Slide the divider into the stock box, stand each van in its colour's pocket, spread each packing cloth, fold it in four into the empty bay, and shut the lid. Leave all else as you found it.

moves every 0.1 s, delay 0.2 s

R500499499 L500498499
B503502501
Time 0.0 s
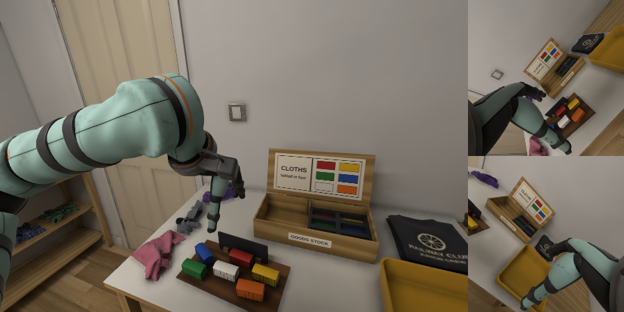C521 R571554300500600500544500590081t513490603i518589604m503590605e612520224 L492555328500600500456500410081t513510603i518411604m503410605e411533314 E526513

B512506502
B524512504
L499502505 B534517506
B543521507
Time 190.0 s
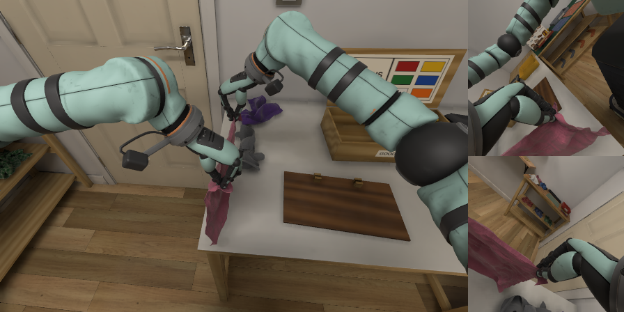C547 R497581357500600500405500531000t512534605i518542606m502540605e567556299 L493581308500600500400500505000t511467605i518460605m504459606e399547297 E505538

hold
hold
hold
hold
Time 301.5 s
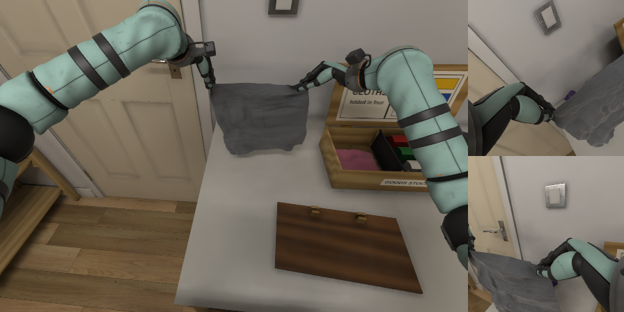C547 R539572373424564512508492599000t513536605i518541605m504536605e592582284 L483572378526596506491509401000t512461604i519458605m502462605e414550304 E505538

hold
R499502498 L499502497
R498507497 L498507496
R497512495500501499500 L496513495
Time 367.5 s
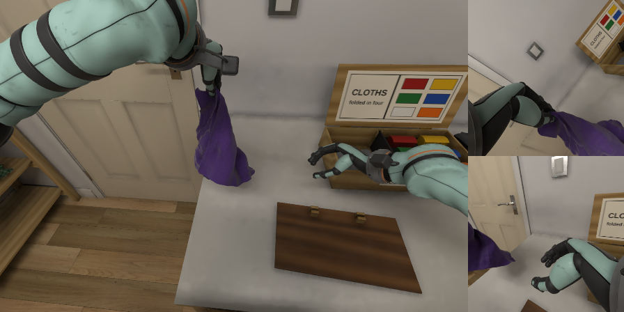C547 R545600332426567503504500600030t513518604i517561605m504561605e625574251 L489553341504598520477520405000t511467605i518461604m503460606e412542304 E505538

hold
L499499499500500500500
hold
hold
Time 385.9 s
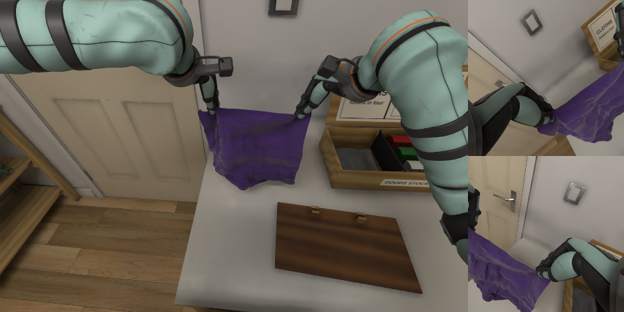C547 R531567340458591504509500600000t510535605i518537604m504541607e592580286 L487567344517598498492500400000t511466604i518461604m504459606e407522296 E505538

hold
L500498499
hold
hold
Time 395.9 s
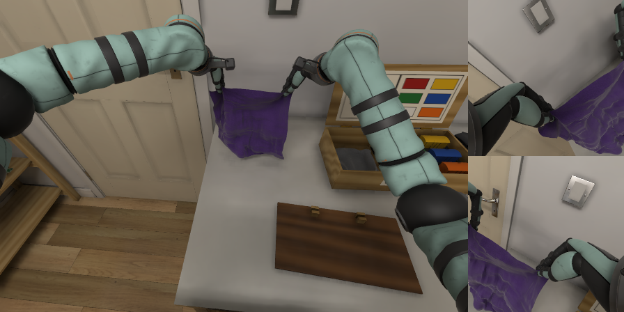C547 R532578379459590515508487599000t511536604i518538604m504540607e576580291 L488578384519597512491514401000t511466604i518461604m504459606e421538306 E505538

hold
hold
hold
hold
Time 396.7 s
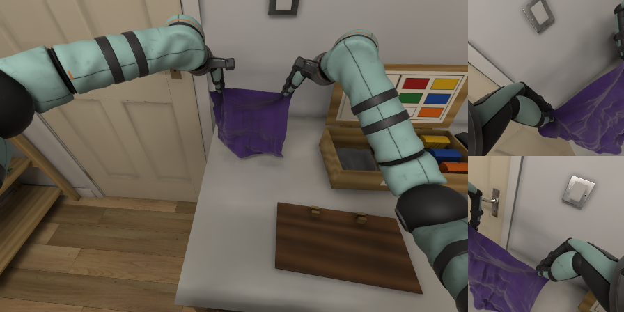C547 R532578379459590515508487599000t511536605i518538604m504540607e576580291 L488578383519597512491514401000t511466604i518461604m504459606e421538306 E505538

hold
hold
hold
hold
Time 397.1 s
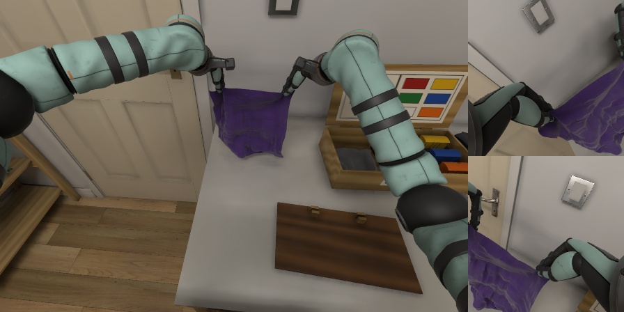C547 R532578379459590515508487599000t511536604i518538604m504540607e576580291 L488578384519597512491514401000t511466604i518461604m504459606e421538306 E505538

hold
hold
hold
hold
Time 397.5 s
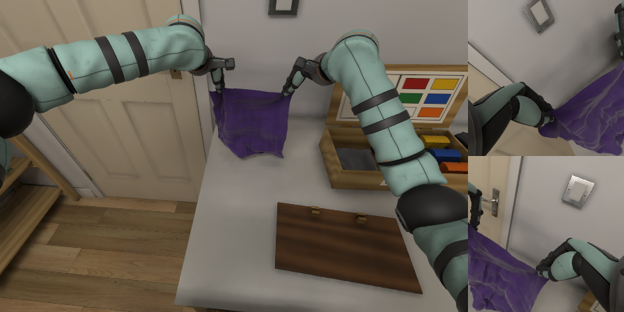C547 R532578379459590515508487599000t511536604i518539604m504540607e576580291 L488578383519597512491514401000t511466604i518461604m504459606e421538306 E505538

hold
hold
hold
hold
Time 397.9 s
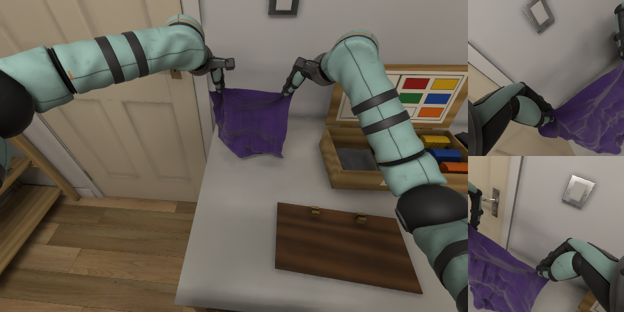C547 R532578379459590515508487599000t511536605i518539604m504540607e576580291 L488578383519597512491514401000t511466604i518461604m504459606e421538306 E505538

hold
hold
hold
hold
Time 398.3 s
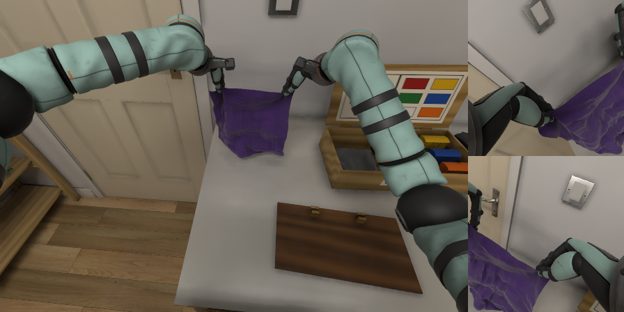C547 R532578379459590515508487599000t511536605i518539604m504540607e576580291 L488578384519597512491514401000t511466604i518461604m504459606e421538306 E505538

hold
hold
hold
hold
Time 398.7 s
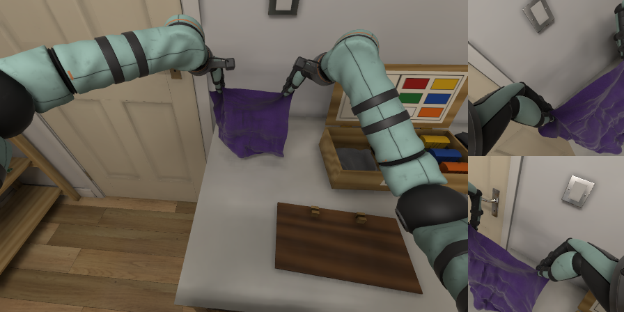C547 R532578379459590515508487599000t511536605i518539604m504540607e576580291 L488578383519597512491514401000t511466604i518461604m504459606e421538306 E505538

hold
hold
hold
hold
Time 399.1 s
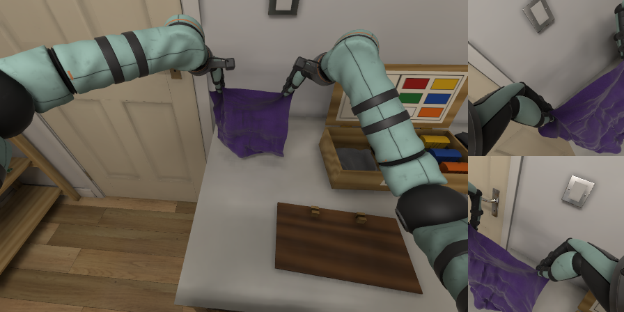C547 R532578379459590515508487599000t511536605i518539604m504540607e576580291 L488578384519597512491514401000t511466604i518461604m504459606e421538306 E505538

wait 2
R500502497 L499502496
R500506494501501500500 L499507493
R500510489 L498511490
R500512486 L497513487e493503498
R499512482500500499500 L497512482
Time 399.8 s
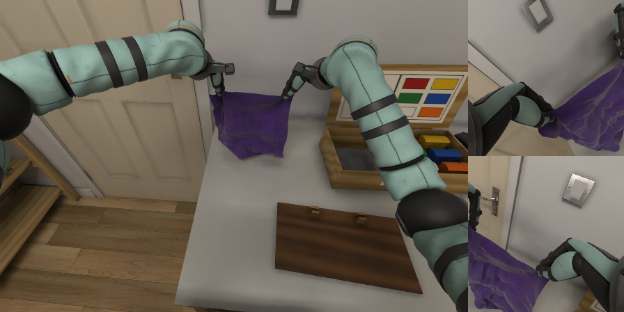C547 R532582377459590516509486599000t511536605i518539604m504540607e577584289 L488581381519597512491514401000t511466604i518461604m504459606e419539305 E505538

R499510478 L498510478
R499510477 L497510477
R499509477 L498509477500500500500
R499510478500500500500 L498510478
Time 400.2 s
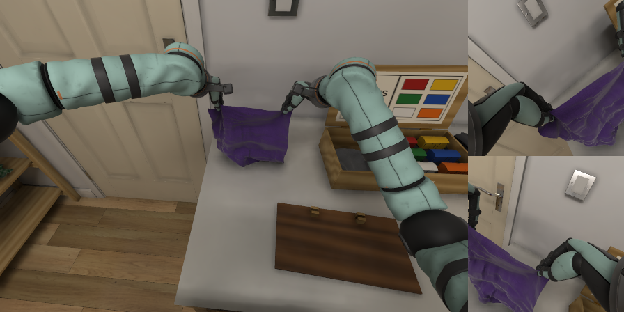C547 R531588369459590517509486599000t511536605i518539604m504540607e580591284 L487587373519597513491514401000t511466604i518461604m504459606e414540304 E505538

R499511478 L498511478500500500500
R498512479501500500500e502518486 L497512479501500500500
R498513480 L498512479
R499513480 L498513479
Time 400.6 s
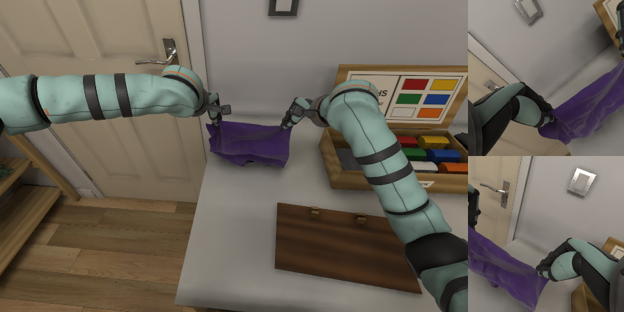C547 R530593359459590518509484598000t511536605i518539604m504540607e582599278 L486593364519597514492516402000t511466604i518461604m504459606e409542302 E505538

R499513480501499500500 L498513480501500500500
R499513480 L498514480e495506498
R499513480 L498514480501500500500
R499514480501500500500 L498513480
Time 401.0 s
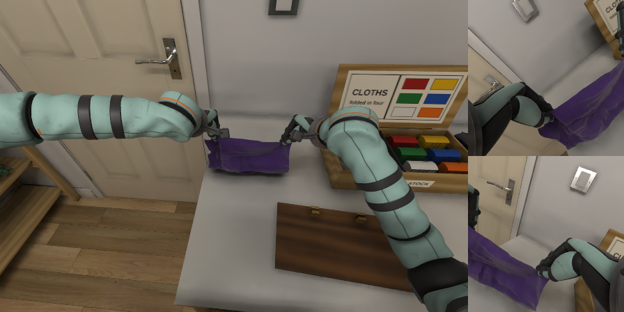C547 R530599351459589519509483598000t511536605i518539604m504540607e584606271 L486599355519597515492517402000t511466604i518461604m504459606e406545301 E505538

R498514480 L498514480501501500500
R498514480501500500500 L498514480
R499514480501500499500 L498514480501500500500
R499513480 L499514480
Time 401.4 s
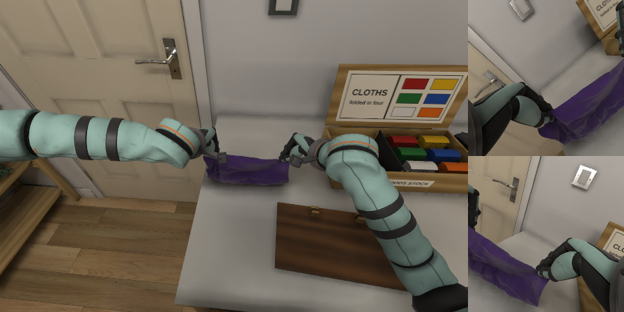C547 R529605344459589520509482598000t511536605i518538604m504540607e585610264 L485605348519597517491518402000t511466604i518461604m504459606e404548300 E505538

R499513481501500500500 L499514480501500500500
R499514481501500500500 L498514480501500500500
R498514480501500499500 L498514480501500500500e497511498
R498514480501500499500 L498514481501500500500e499509499
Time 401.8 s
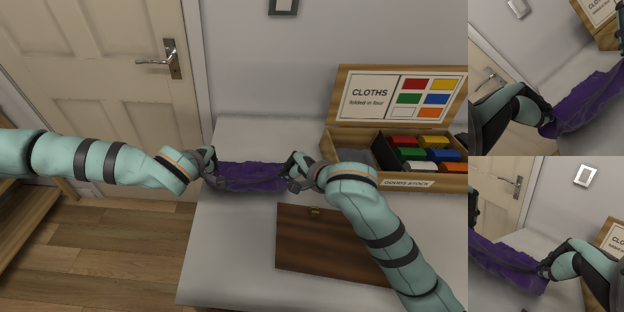C547 R528613334460589522509480598000t511536604i518538604m504540607e586617253 L484613338519596518492520402000t511466604i518461604m504459606e402555299 E505538

R499514481501500499500 L498514480501500500500
R499513481501500499500 L498513480502500500500
R498514480501500499500 L498514481
R498514480501500499500 L498515481501501500500
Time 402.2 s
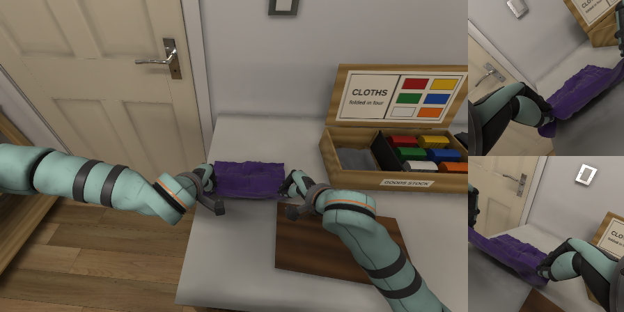C547 R528620326462589524509478597000t511536604i518539604m504540607e587620244 L483620330519596520492522403000t511466604i518461604m504459606e402561298 E505538

R499514481501500499500 L498514480502501500500
R498513481501500499500 L498514480
R498513481501500499500 L498514481501500500500e501515496
R499513482502500499500 L499513482501500499500e501514496
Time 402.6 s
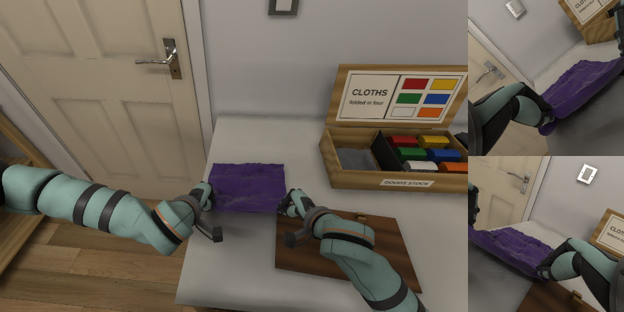C547 R527627318463590525509476597000t511536604i518539604m504540607e587623233 L483627322519596522491524403000t511466604i518461604m504459606e401569296 E505538

R499512483 L499512483501500500500e501515496
R499509486501500499500 L498509486501500500500e501513496
R499507490 L499506489501500500500e500509496
R500504493 L499504493e501506497
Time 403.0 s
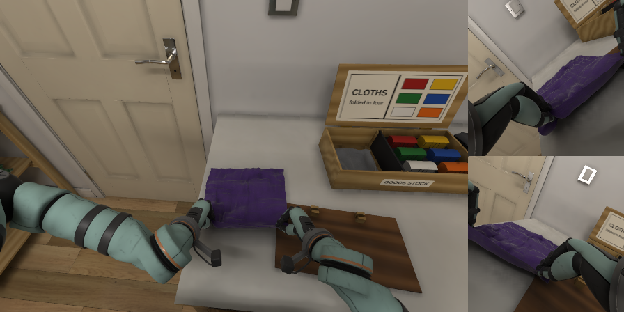C547 R526632311464589527509474596000t511536604i518539604m504540607e588624226 L482632315519595523492525404000t511466604i518461604m504459606e401574295 E505538

R500502495 L499502496e500503499
L500501497e500502500
hold
hold
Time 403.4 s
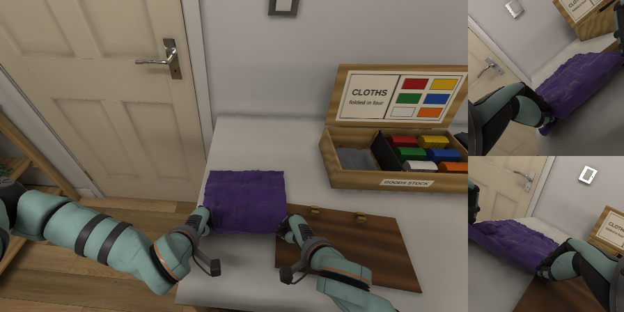C547 R526634309465590527509474596000t511536604i518539604m504540607e588624222 L482634313519595524492526404000t511466604i518461604m504459606e401577294 E505538

hold
hold
hold
hold
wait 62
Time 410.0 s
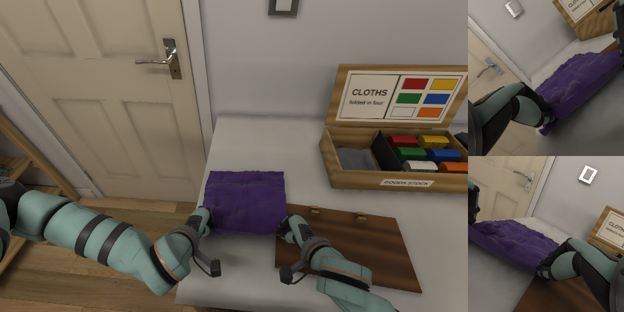C547 R526634309465590527509474596000t511536604i518539604m504540607e588624222 L482634313519595524492526404000t511466604i518461604m504459606e401577294 E505538

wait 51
R501499499500500499500
R501499498499499497500 L500500498499501501500
R500500497497499495500 L499501497498502502500
R499501497496499493500 L499502496497502503500
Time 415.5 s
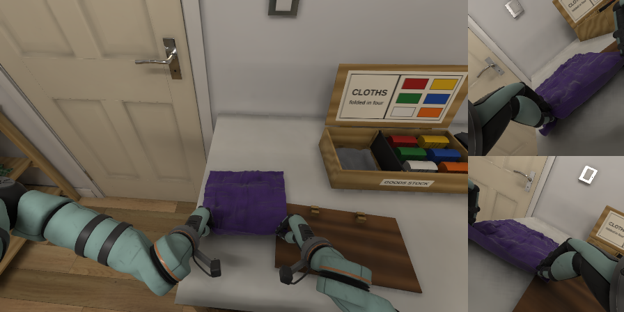C547 R526634309465590527508474596000t511536604i518538604m504540607e588624222 L482634313519595524492526404000t511466604i518461604m504459606e401577294 E505538

R499500497495499492500 L499502496496502504500
R500500497495499492500 L500502496496502504500
R500501497495499492500 L500502496496502503500
R500500498496499493500 L499501496496502502500
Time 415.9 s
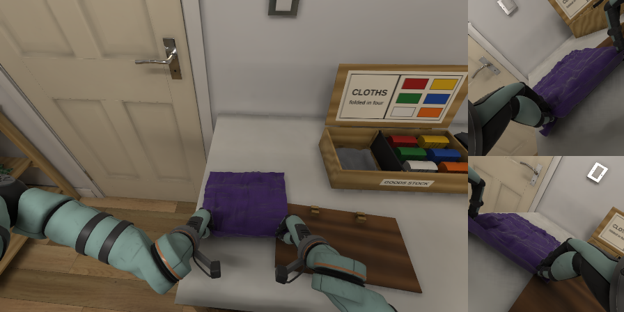C547 R526635308475595520504480598000t511536604i518539604m504540607e585625226 L482636311515597518487520403000t511466604i518461604m504459606e403576295 E505538

R500500498498499495500 L499500497498501502500
hold
L500499499
hold
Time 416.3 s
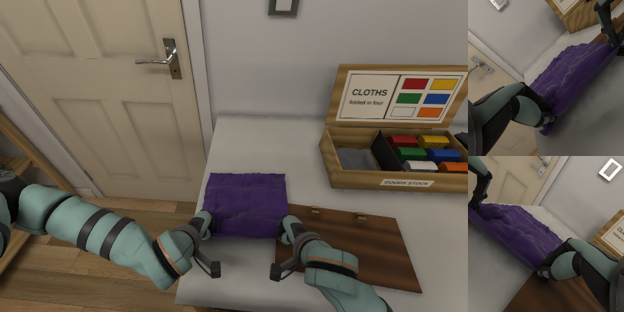C547 R526636307484597516501484599000t511536604i518539604m504540607e582626228 L482637310512598514485515402000t510466604i518461604m504459606e403575295 E505538

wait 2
R500498498t505526486 L499499498t505473487i498515492
R500498497t503518491i498490495m500494495 L499499497t504480491i499509495m500506495
R500499496t502502498i500504500m500506499 L499498496t503496497i500495500m499495498
R501499495t501490500i500513501m500512498 L500498495t502508500i501486501m499488499
R500499493t501487501i499514501m501513499 L500499494t503510501i502485501m500488500
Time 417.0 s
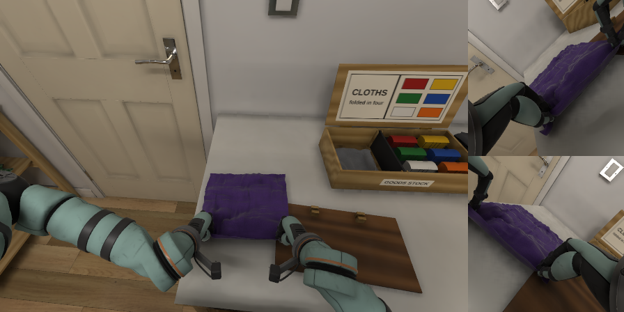C547 R526636306484597516501484599000t511536604i518539604m504540607e582626228 L481637309512598514485515402000t510466604i517461604m504459606e403575295 E505538

R500499492t501486501i499514500m501511499 L499500493t503511501i502487501m500490500
R499500492t501493500i499506500m500505500e502499496 L499500491t501505500i501494500m500496500e501501500
R499500491t500498500i500502500m500501500e502499496 L500499490i500499500
R499500490t500501500i500499500m500498500e501500494 L500499490i499502500m500501500
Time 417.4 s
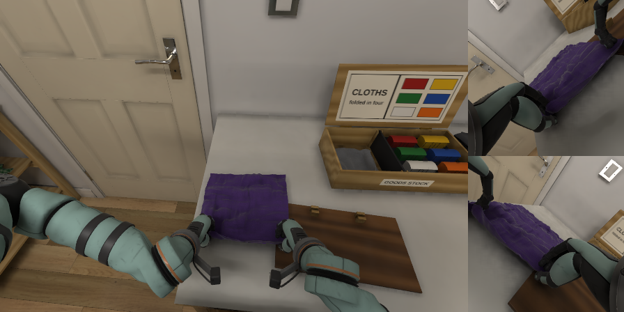C547 R526636304484597516501484599017t513525604i518554605m504555605e583626225 L481638307512598514485516402017t513475605i518445605m503445605e403577295 E505538

R499500490e500500494 L499500490
R499499490i500499500e500500494 L499500490i500501500
R500498490e500500494 L500498491
R500496492e499500495 L500496492
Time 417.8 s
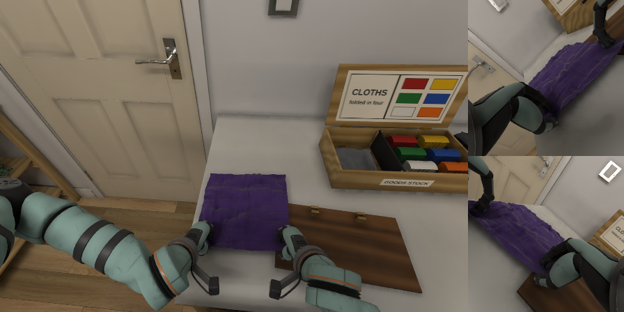C547 R526637300484597516501484599017t513524604i518554605m504554605e583626223 L481638303512598514485516402017t513475604i518446605m503446605e403578294 E505538

R500494493e497500497 L499494493
R499490494e495501500 L499489494
R499486497e492502503 L500485496
R500483500e490502506 L500484500
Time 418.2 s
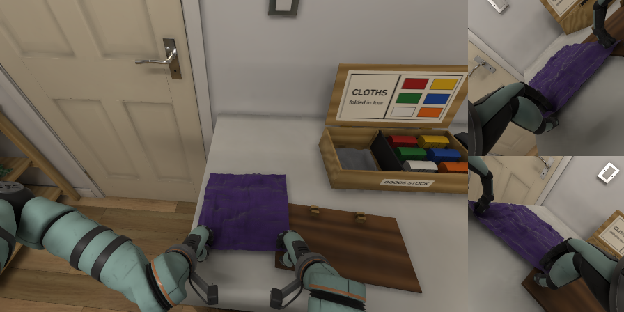C547 R525635297484597516501484599016t513525604i518554605m504554605e583626220 L480637300512598514485516402017t513475604i518446605m503446605e403580293 E505538

R501484502e490502508 L501484502
R500490502e493501507 L501489502
R500495500e497500504
Re499500502
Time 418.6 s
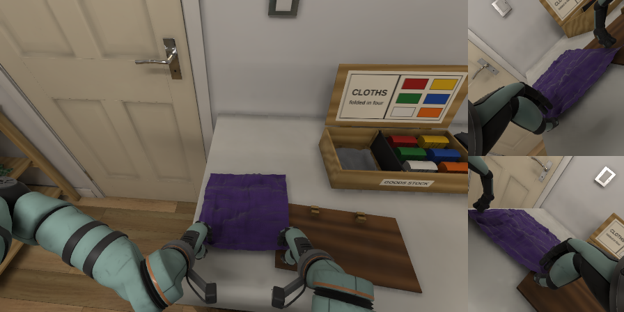C547 R525629297484597516501484599016t513525604i518554605m504554605e579627222 L481630300512598514485516402017t513475604i518446605m503446605e402577294 E505538

hold
Re503498504
Re521491518
Re538482534
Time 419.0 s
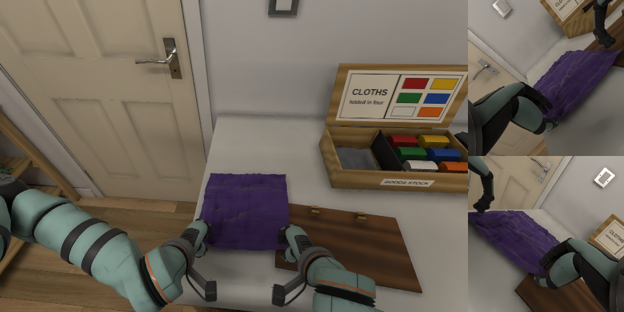C547 R525628297484597516501484599016t513525604i518554605m504554605e579627222 L481629300512598514485515402017t513475604i518446605m503446605e402576294 E505538

R500499500499500500500e542475543
Re539470546
R500499499e534465545
Re528462545
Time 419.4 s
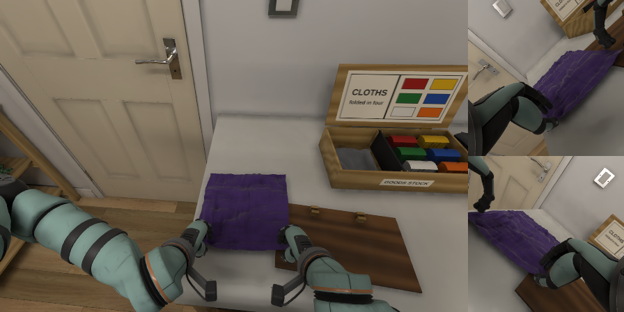C547 R525629297484598515501485599016t513525604i518554605m504553605e596617240 L481630300512598514485516402017t513475604i518446605m503446605e402577294 E505538

Re522459545
Re516457544
R501498499e509463535
Re504480518
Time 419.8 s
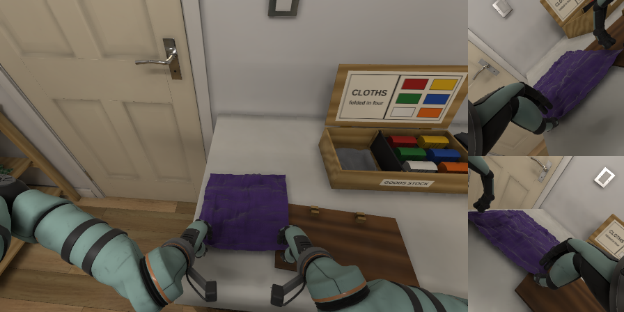C547 R525629297484597516501484599016t513525604i518554605m504553605e604604255 L481630300512598514485516402017t513475604i518446605m503446605e402577294 E505538

hold
R499498499500500500500
hold
R500499499t500498500i500502500m500502500 Lt500503500i500497500m500498500
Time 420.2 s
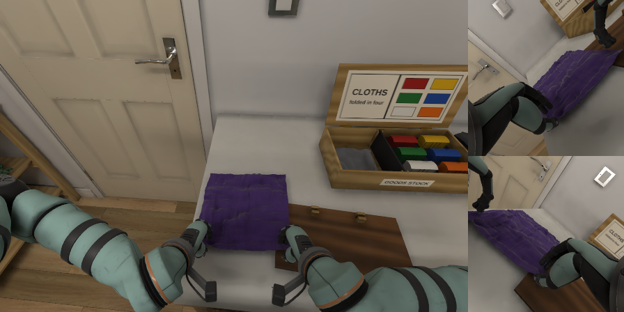C547 R525628297484598515501485599016t513525604i518554605m504553605e607595264 L481630300512598514485516402017t513475604i518446605m503446605e402576294 E505538

R501498503499500499500t500494500i500506500m500506500 L500498504499499501500t500507500i500493500m500493500
R502497509498501498500 L499497509498499502500
R503495517497501496500 L499495517496498503500
R504494524495501495500e496484518 L498494524495496504500
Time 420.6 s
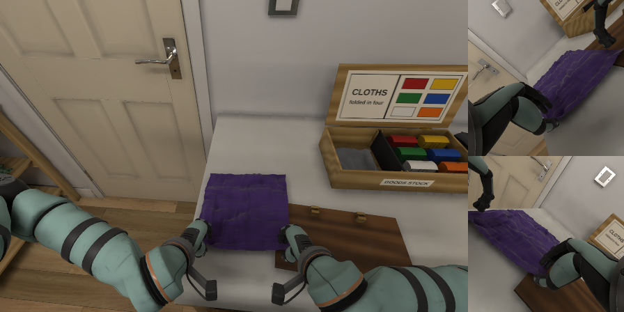C547 R526628298485598514502486599022t513522604i518557605m504557605e606594265 L480629302511599513485514402025t513479604i518442605m503442605e402575295 E505538

R505493529494502494500e495481521 L498493528495495504500
R506492531494502494500e494482519 L498492529495495504500
R506494530495501494500e493485516 L498495530495496504500
R505498530495501495500e493488514 L498498530496497503500
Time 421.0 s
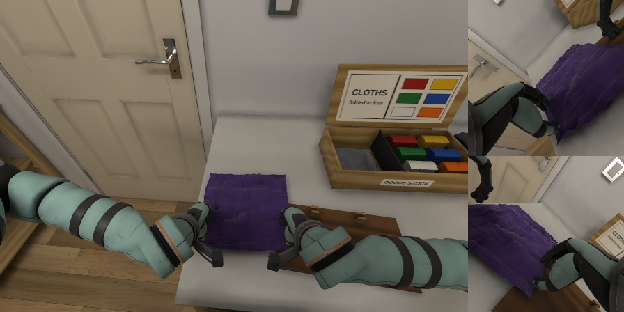C547 R528627308492599508503492600028t513519604i518560605m504559605e605589271 L480628311505600506490507401030t513482604i518439605m503439605e403569297 E505538

R505503528497501497500 L498503527497498502500
R504507524499501498500 L499507524
R503508519 L499509518500499501500
R503508514500500500500 L499508513
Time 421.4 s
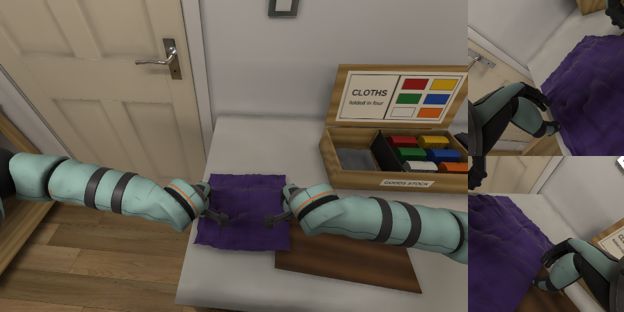C547 R530627321499600500504500600028t513519604i518560605m504559605e602584277 L478628324500600500495500400030t513482604i518439605m503439605e405564299 E505538

R502506508 L500505508
R501503504 L500502505
R500500502
L500499500
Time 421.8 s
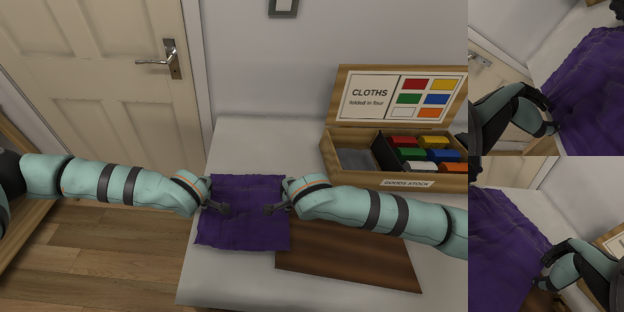C547 R531631328500600499505501600028t513519604i518560605m504559605e600584277 L478632331500600499496499400030t513482604i518439605m503439605e406566299 E505538

hold
hold
R500503499 L500502499
R500507499 L500506499
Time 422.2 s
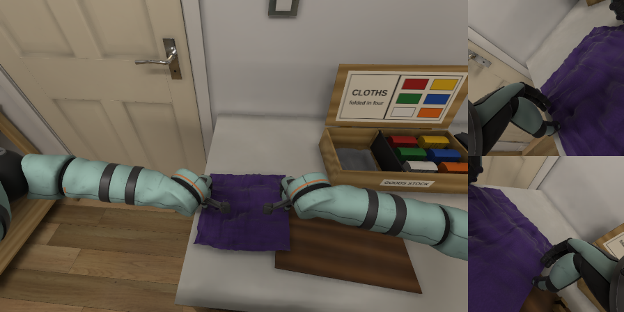C547 R532631329500600500505500600028t513519604i518560605m504559605e600585278 L478633332500600499496499400030t513482604i518439605m503439605e406566299 E505538

R500508499 L500509500
R501508500 L500509500501500499500
R501508499 L500508500
R500507499 L501507499
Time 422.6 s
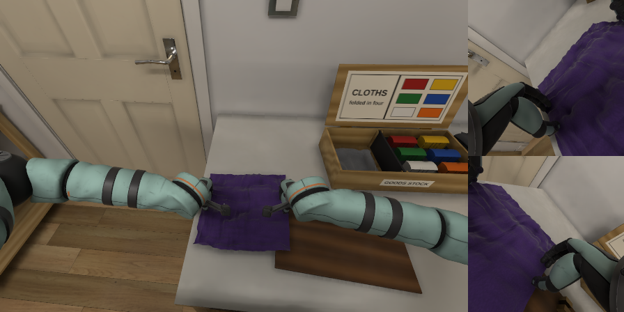C547 R532635329500600500505500600028t513519604i518560605m504559605e600587277 L478637332500600500496500400030t513482604i518439605m503439605e406569299 E505538

R500505499 L501504499e503501502
R500502499 L500502500
hold
hold
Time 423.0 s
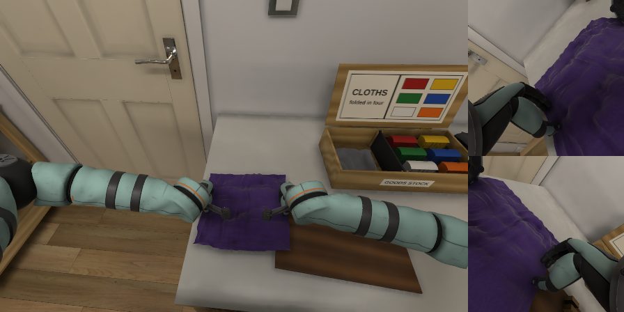C547 R532638329500600500505500600028t513519604i518560605m504559605e600588276 L478639332500600500496500400030t513482604i518439605m503439605e407570299 E505538

hold
hold
Rm499500500
L500499500
Rm499501501
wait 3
Rt500502500i500498500m500498500 Lt500498500i500502500m500502500
R500500499t500505500i500495500m500495500 L500500499t500496500i500504500m500505500
Li500505500
Rt500504500i500495500m500495500 Lt500496500i500505500m500504500
R500501499t500504500i500494500m500495500 Lt500496500i500505500m500505500
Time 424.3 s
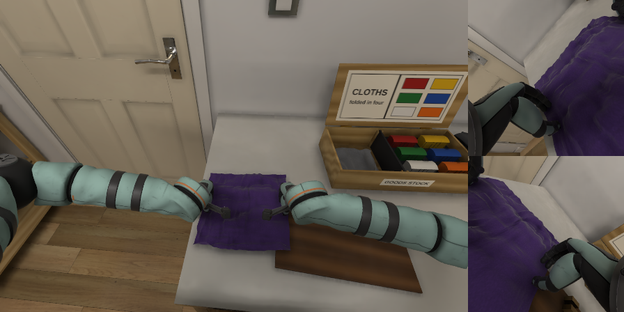C547 R532638329500600500505500600025t513520604i518558605m503558605e600588276 L478639332500600500496500400028t513481604i518441605m503441605e407570299 E505538

Rt500504500i500494500m500495500 Li500505500
Rt500504500i500499499m500495500 L500501499t500497500i500505500m500505500
R500500498t500504500i500500499m500495500 Lt500497500i500505500m500505500
Rt500504500m500495500 Lt500496500i500505500m500505500
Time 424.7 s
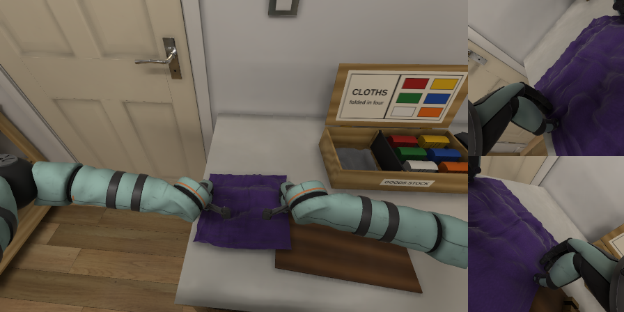C547 R532637329500600500505500600016t513525604i518556606m503552605e600588276 L478639332500600500496500400018t513477604i518447605m503447605e407570299 E505538

Rt500504500m500495500 L499500499i500505500m500505500
Rt500504500m500495500 Lt500496500i500505500m500505500
R500501500t500504500m501495500 Lt500496500i500506500m500505500
Rt500504500m501495500 L500501499t500496500i500506499m500505500
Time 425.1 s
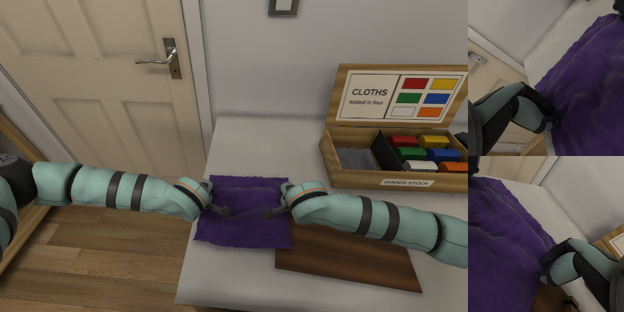C547 R532638329500600500505500600009t513529605i518556605m503546605e600588276 L478639332500600500496500400009t513474604i518452605m503452605e407570299 E505538

Rt499504500m500495500 Lt500496500i500506498m500505500
Rt499505500m500495500 Lt500495500i500505498m500505500
Rt499506500m500500499 L500500499t500496500m500505500
Rm500499499 L500501499t501489497i499506498m501503498
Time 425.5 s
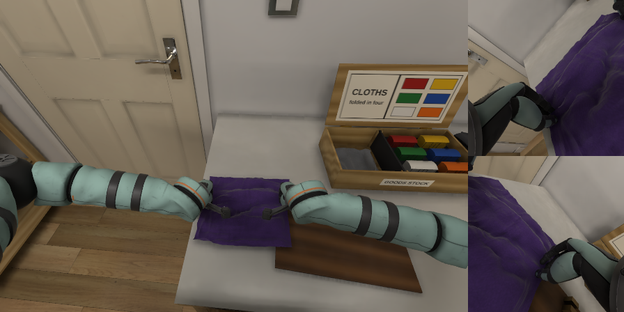C547 R532638330500600500505500600003t513533605i518556605m504541606e600588276 L478639333500600501496501400001t513471605i518458605m503458605e407570299 E505538

R500501499t501513495i500493498m501494497 Lt502479491i498514494m501506496
R500501499t502521490i499487496m501489495 Lt503472486i497519490m501508494
Rt503529485i499482494m501487494 L500500500t503473487
Rt502527486
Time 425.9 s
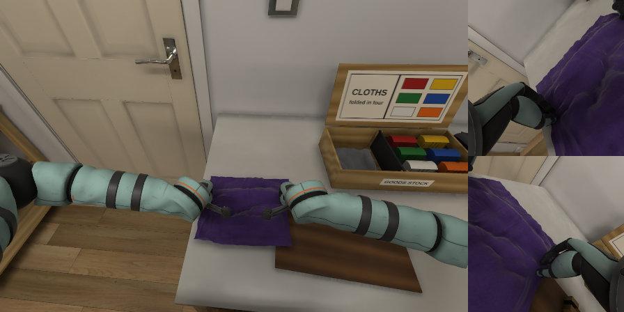C547 R532637329500600500505500600000t514537605i518553604m504541606e600588277 L478639333500600500496500400000t513468604i517458605m504461605e407570300 E505538

L500500499
L500501499
R500502500
hold
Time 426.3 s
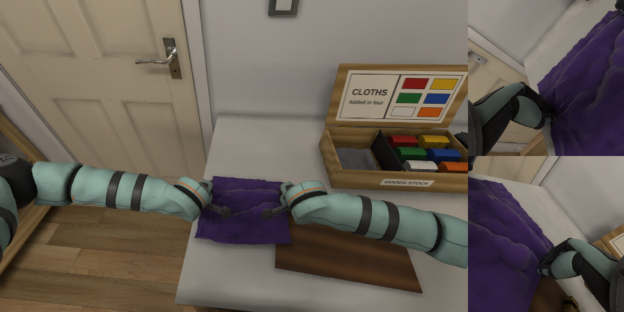C547 R532637329500600500505500600000t515539604i517549604m504539606e600588276 L478639333500600500496500400000t513468604i518459605m504461604e407570299 E505538

R500501499
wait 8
R500497500 L500496499
R500493500 L500491499
R500486499 L501485499
